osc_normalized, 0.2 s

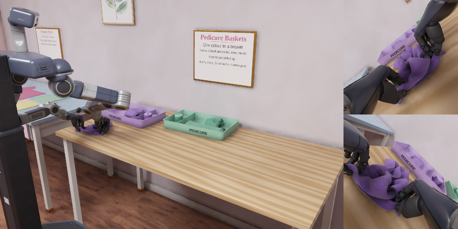R 459 13 20, 5 6 -100, 94 33 6, 1, tips 16 36 125, 23 53 126, 4 52 125, -13 48 122, -28 49 110. L 415 165 19, 24 -5 -97, -97 6 -25, 4, tips 16 -36 125, 23 -54 126, 4 -55 126, -12 -47 121, -28 -49 110. Base. Camera -724 -1471 751, 75 58 -32, 61 -80 -2

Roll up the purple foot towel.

[0.001, 0.000, 0.055, 0.003, -0.008, -0.019, 1.00, 0.000, 0.000, 0.000, 0.000, 0.000, 0.000, 0.000, 0.000, 0.000, 0.000, 0.000, 0.000, 0.000, 0.000, 0.000, 0.022, 0.001, 0.052, 0.002, 0.028, -0.013, 1.00, 0.000, 0.000, 0.000, 0.000, 0.000, 0.000, 0.000, 0.000, 0.000, 0.000, 0.000, 0.000, 0.000, 0.000, 0.000, 0.000, 0.000, 0.000]
